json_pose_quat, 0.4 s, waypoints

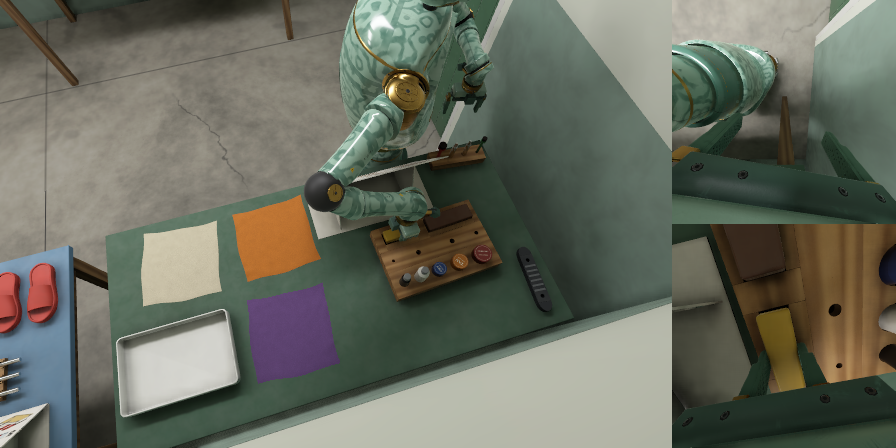R 159 -417 870, 0 1 -100, 60 -80 -1, 37. L 255 154 847, 0 0 -100, 93 36 0, 110. Base. Camera 106 -910 2000, -12 37 -92, 95 31 0
{"right": {"position": [0.159, -0.417, 0.870], "rotation": [0.004, -0.948, -0.318, -0.001], "gripper": 0.037}, "left": {"position": [0.255, 0.154, 0.847], "rotation": [0.001, -0.567, -0.824, 0.000], "gripper": 0.110}, "base": [0.000, 0.000, 0.000]}

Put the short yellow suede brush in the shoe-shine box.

{"right": {"position": [0.159, -0.416, 0.859], "gripper": 0.029}}
